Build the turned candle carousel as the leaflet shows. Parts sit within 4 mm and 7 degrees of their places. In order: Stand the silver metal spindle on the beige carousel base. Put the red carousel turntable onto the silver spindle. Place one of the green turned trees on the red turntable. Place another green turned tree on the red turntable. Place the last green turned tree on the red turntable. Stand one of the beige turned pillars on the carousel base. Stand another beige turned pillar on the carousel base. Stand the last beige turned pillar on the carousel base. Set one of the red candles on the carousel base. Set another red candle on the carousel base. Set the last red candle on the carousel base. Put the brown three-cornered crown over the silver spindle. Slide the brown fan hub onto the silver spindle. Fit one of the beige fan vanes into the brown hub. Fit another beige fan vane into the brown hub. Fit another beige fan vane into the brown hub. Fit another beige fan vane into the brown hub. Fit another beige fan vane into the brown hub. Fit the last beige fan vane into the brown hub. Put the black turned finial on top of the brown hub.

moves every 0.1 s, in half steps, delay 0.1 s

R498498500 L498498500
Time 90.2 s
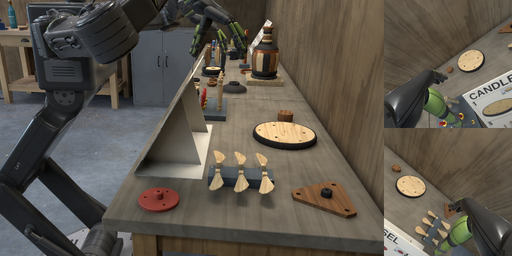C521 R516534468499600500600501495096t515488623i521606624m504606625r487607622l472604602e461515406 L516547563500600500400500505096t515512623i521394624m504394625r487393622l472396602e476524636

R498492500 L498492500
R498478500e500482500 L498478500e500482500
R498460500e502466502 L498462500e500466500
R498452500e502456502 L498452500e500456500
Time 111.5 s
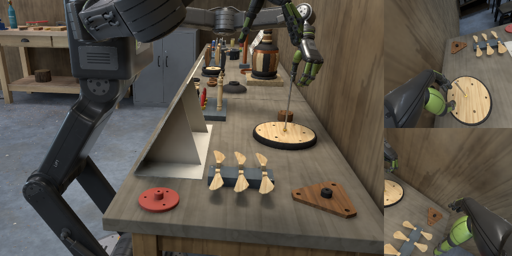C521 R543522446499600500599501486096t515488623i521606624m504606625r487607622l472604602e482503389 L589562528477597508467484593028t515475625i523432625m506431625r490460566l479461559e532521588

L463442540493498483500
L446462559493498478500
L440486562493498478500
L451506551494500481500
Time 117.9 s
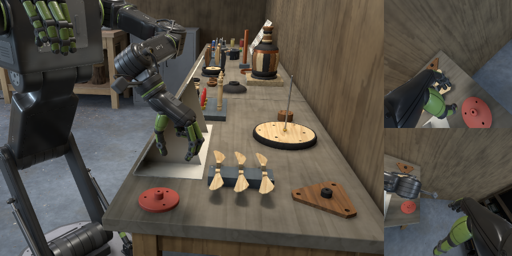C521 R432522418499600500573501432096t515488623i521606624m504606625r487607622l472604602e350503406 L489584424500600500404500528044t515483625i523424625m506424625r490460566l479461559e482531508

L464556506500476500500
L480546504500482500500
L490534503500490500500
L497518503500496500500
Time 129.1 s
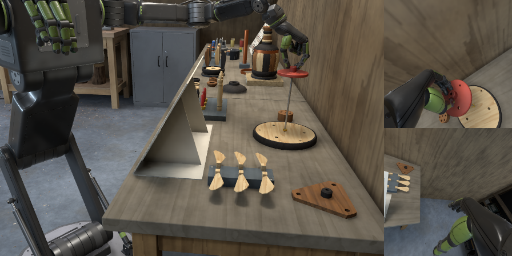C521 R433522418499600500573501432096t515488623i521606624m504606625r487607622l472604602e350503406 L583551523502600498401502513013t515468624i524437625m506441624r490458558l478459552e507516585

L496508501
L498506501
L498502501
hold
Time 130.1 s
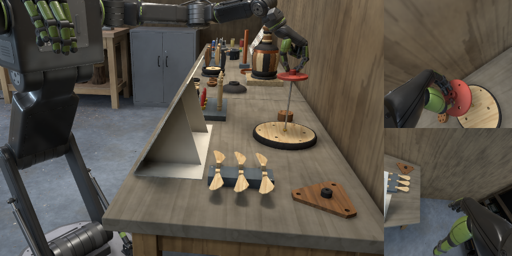C521 R433522418499600500573501432096t515488623i521606624m504606625r487607622l472604602e350503406 L583554523501600498401502513014t516468624i523437625m506442624r490458558l478459552e507517585

hold
hold
L497508503
L495520505
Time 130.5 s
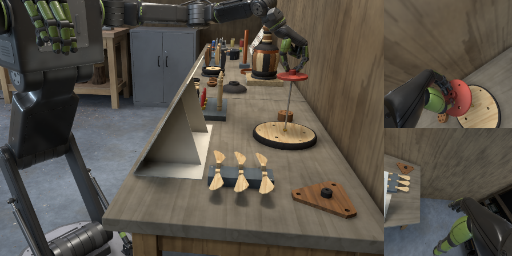C521 R433522418499600500573501432096t515488623i521606624m504606625r487607622l472604602e350503406 L583554523502600498401502513014t516468624i523437625m506442624r490458558l478459552e507517585

L495530510498500501500
L496536514492500500500
L497536511484500501500e491508527
L496534509476500503500
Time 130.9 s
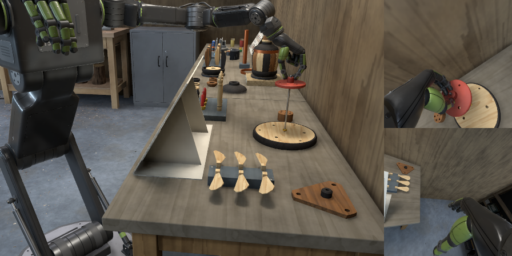C521 R433522418499600500573501432096t515488623i521606624m504606625r487607622l472604602e350503406 L582561525501600494401502513014t516468624i523437625m506442624r490458558l478459552e506519588

L498532507470500504500m500499501
L498536507470500504500
L500536506476500503500
L499538504482500501500m500501499
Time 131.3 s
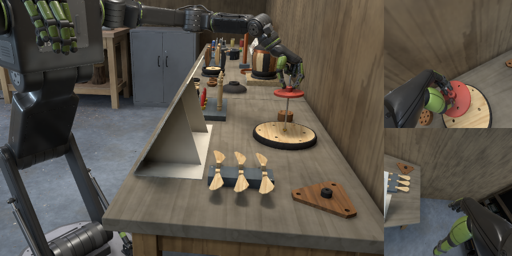C521 R432522418499600500573501432096t515488623i521606624m504606625r487607622l472604602e350503406 L582570526498596474401502513014t516468624i523437625m506441625r490458558l478459552e503522595

L498548501
L496556499
L498560499
L498560501
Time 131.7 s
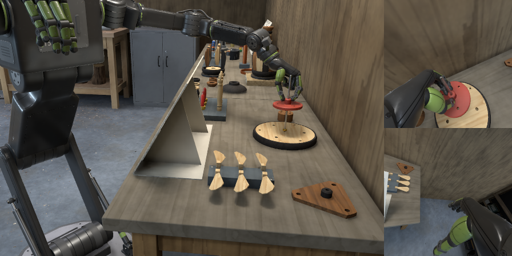C521 R433522418499600500573501432096t515488623i521606624m504606625r487607622l472604602e350503406 L582581526498595468401502513014t516468624i523437625m506441624r490458558l478459552e502525596

L498552501
L496544501
L496534501
L498524501
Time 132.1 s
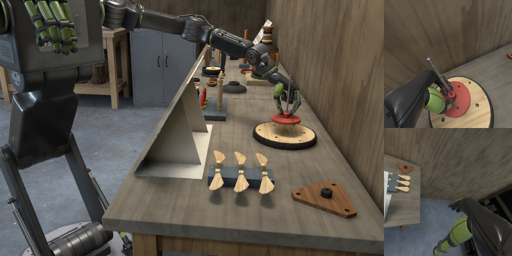C521 R433522418499600500573501432096t515488623i521606624m504606625r487607622l472604602e350503406 L582593526497595468401502513014t516468624i523437625m506441624r490458558l478459552e502530594

L498516501t500493498
L498510499
L498508499
L498508501
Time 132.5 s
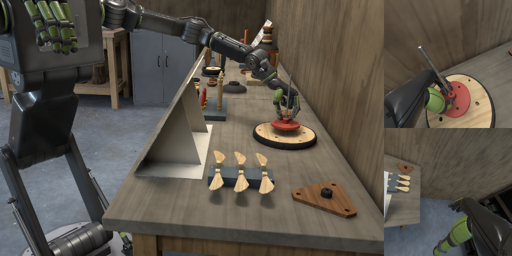C521 R433522418499600500573501432096t515488623i521606624m504606625r487607622l472604602e350503406 L582597526498595468401502513014t515468624i523437625m506441624r490458558l478459552e502532593

L496508501
L496508499
hold
L498498501
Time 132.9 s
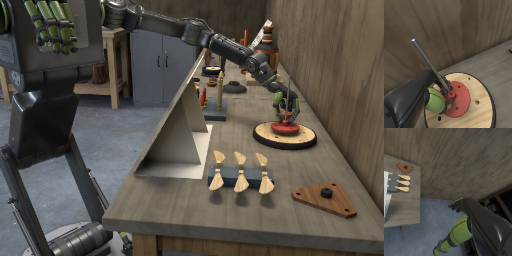C521 R433522418499600500573501432096t515488623i521606624m504606625r487607622l472604602e350503406 L582599526498595468401502513014t515468624i523437625m506441624r490458558l478459552e502533592

hold
hold
Lt501495499i500504499
Lt500498500i500501500
Lt500501500i500499500m500499500
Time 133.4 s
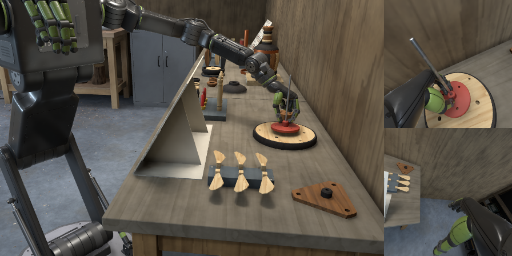C521 R433522418499600500573501432096t515488623i521606624m504606625r487607622l472604602e350503406 L582599526498595468401502513014t515468624i523437625m506441624r490458558l478459552e502533592

Lt500503500i500497500m500496500
Lt500505500i500495500m500494500
Lt500513500i500488500m500486501r500502503l500500502
Lt500511500i500491500r500503504
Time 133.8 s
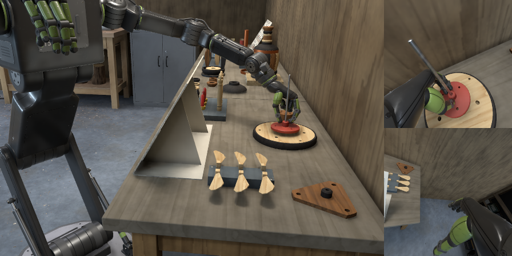C521 R433522418499600500573501432096t515488623i521606624m504606625r487607622l472604602e350503406 L582599526498595468401502513020t515471624i524434625m506438624r490458558l478459552e502533592

Lm500491501r500501506l501501505
hold
Lr500499503l500501504
Lr500500502l500501502
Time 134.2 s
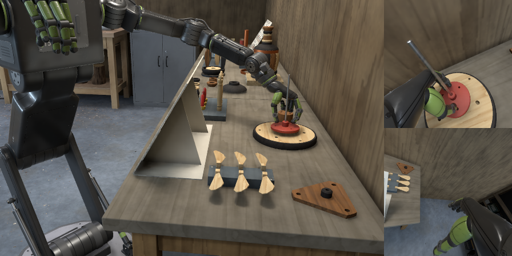C521 R433522418499600500573501432096t515488623i521606624m504606625r487607622l472604602e350503406 L582599526498595468401502513041t514482624i524425625m506425625r490460563l479460557e502533592

L499496511
L500494523r500500501l500500501
L502492535
L502492537
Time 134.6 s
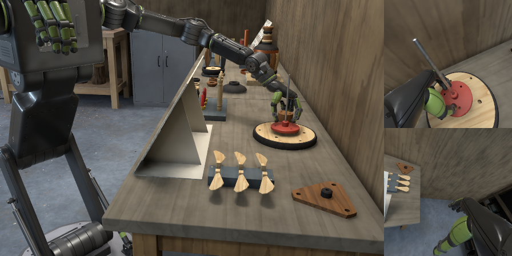C521 R433522418499600500573501432096t515488623i521606624m504606625r487607622l472604602e350503406 L583599528498595468401502513042t514482624i524425625m506425625r490460565l479461559e502533593

L500494523
hold
hold
hold
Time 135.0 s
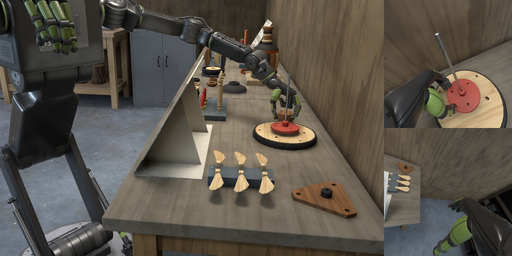C521 R433522418499600500573501432096t515488623i521606624m504606625r487607622l472604602e350503406 L583598533498595468401502513042t514482624i524425625m506425625r490460566l478461560e501532596

hold
B502500503
B508501512
B517502525
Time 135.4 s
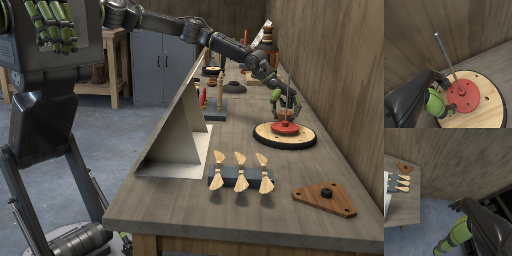C521 R433522418499600500573501432096t515488623i521606624m504606625r487607622l472604602e351503406 L583598533498595468401502513042t514482624i524425625m506425625r490460566l478461560e501532596

B526503539
B534504551
B540505559
B545506567
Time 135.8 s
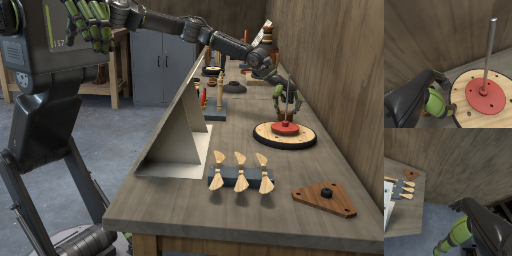C521 R453522418500600500580501440096t515488623i521606624m504606625r487607622l472604602e373504397 L590598549501595468400502502042t514482624i524425625m506425625r490460566l478461560e502532602

B548507573
B549507575
B549507574
B548507572
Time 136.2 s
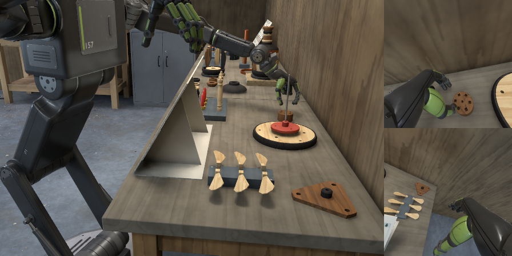C521 R494523424499600500591501459096t515488623i521606624m504606625r487607622l472604602e420504386 L600598581508595469402502481042t514482624i524425625m506425625r490460566l478461560e501532614

B544507567
B540506560
B533504550
B525503538
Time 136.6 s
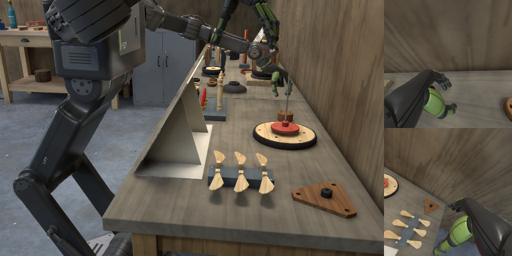C521 R531523438499600500598501478096t515488623i521606624m504606625r487607622l472604602e465503386 L602599614514595471408502461042t514482624i524425625m506425625r490460566l478461560e498531626

B517502526
B508501513
hold
hold
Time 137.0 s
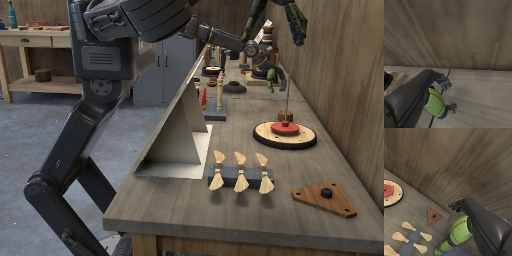C521 R545522446499600500599501487096t515488623i521606624m504606625r487607622l472604602e484503388 L601599627516595472412502453042t514482624i524425625m506425625r490460566l478461560e496531631

hold
hold
hold
hold
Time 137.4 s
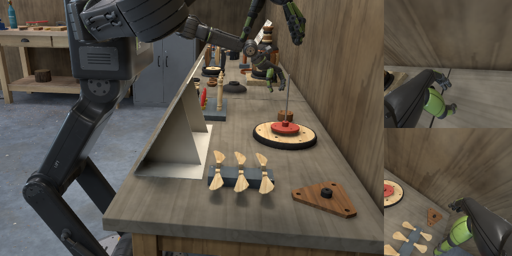C521 R544522446499600500599501487096t515488623i521606624m504606625r487607622l472604602e484503388 L600598627517595473412502453042t514482624i524425625m506425625r490460566l478461560e497532630

hold
hold
hold
L497478497500506500500i500499500m500499500
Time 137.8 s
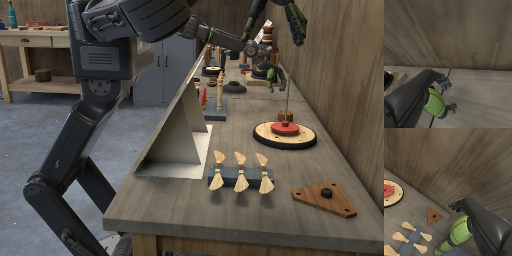C521 R544522446499600500599501487096t515488623i521606624m504606625r487607622l472604602e484503388 L600598627517595473412502453042t514482624i524425625m506425625r490460566l478461560e497532630

L495458496502514501500
L487438493504522501500
L478424490504530501500
L467422486504536501500
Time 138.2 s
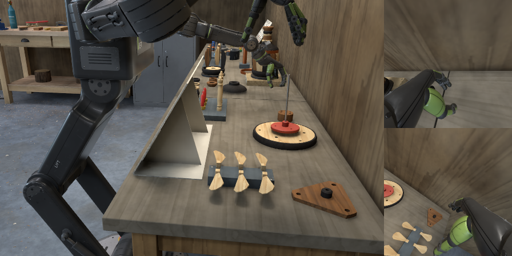C521 R544522446499600500599501487096t515488623i521606624m504606625r487607622l472604602e484503388 L599591626513595473408502462043t514482624i524424625m506424625r490460566l478461560e495529632

L459428483504538501500
L454440481504536501500
L450448480504536501500
L446454479504538501500
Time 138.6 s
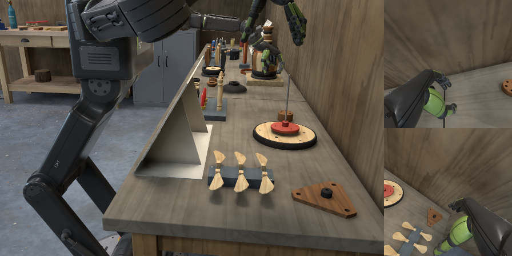C521 R544522446499600500599501487096t515488623i521606624m504606625r487607622l472604602e484503388 L591576623505596473401502488043t514482624i524424625m506424625r490460566l478461560e488523636

L446460479502538501500
L446466479502536501500
L446472479504536499500
L445474476504538499500
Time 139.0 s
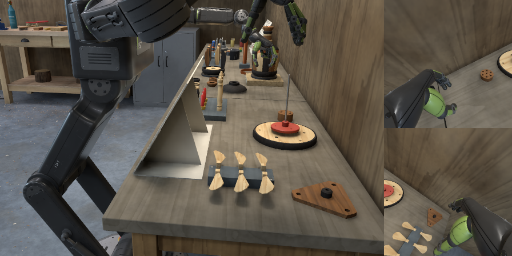C521 R544522446499600500599501487096t515488623i521606624m504606625r487607622l472604602e484503388 L579568619498597476401502516043t514482624i524424625m506424625r490460566l478461560e481518640

L445478476504538499500
L446480479503536499500
L446482479503536499500
L444486478504536499500
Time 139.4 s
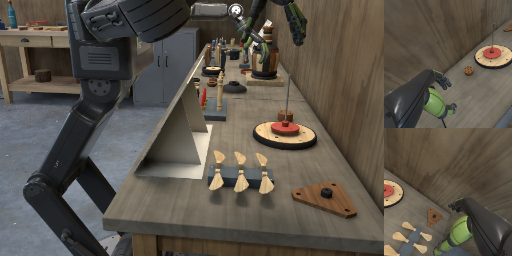C521 R544522446499600500599501487096t515488623i521606624m504606625r487607622l472604602e484504388 L568563615493598481410502543043t514482624i524424625m506424625r490460566l478461560e475515641

L445488476504536499500
L444488478503538499500
L446490479503538499500
L446492479503536499500
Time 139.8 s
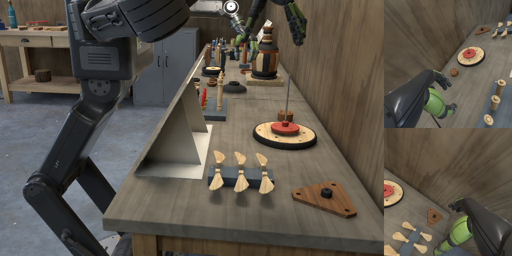C521 R544522446499600500599501487096t515488623i521606624m504606625r487607622l472604602e484504388 L556561610490598486425501566043t514482624i524424625m506424625r490460566l478461560e470511643

L444496478503536499500
L444498478501536496500
L444498478501536496500
L445500476503536497500
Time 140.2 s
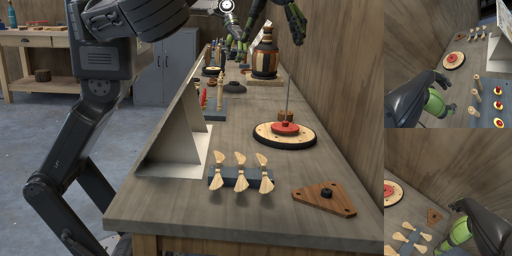C521 R544522446499600500599501487096t515488623i521606624m504606625r487607622l472604602e484504388 L544560606489599491446501584043t514482624i524424625m506424625r490460566l478461560e465508643

L445502476503536497500
L444504478501536496500
L442506479501536498500e485500501
L442508477501538498500e485500501
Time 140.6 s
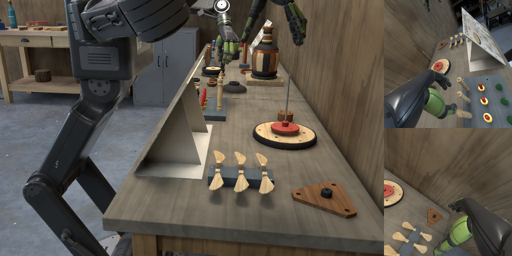C521 R544522446499600500599501487096t515488623i521606624m504606625r487607622l472604602e484504388 L533561601490599496471501596043t514482624i524424625m506424625r490460566l478461560e461506643

L442510477499538496500
L440516477499536496500
L440518477501536496500
L440522479501536496500
